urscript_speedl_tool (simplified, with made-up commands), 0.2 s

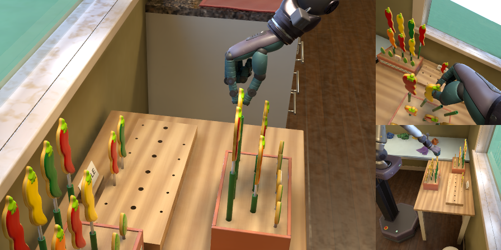R 109 521 875, -8 96 -28, -98 -3 21, 0, tips 15 36 125, 16 55 126, 6 44 67, -10 42 59, -21 41 54. Base. Camera 863, 1 56 83, 100 -2 0

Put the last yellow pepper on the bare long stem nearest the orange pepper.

speedl(in_tool([0.000, 0.002, 0.001, 0.00, 0.00, 0.00]), a=5)
rq_move(255)
set_thumb([-0.001, -0.021, 0.003])
set_index([-0.001, 0.026, 0.009])
set_middle([0.000, 0.000, 0.000])
set_ring([0.000, 0.000, 0.000])
set_little([0.000, 0.000, 0.000])
set_base([0.000, 0.000, 0.00])
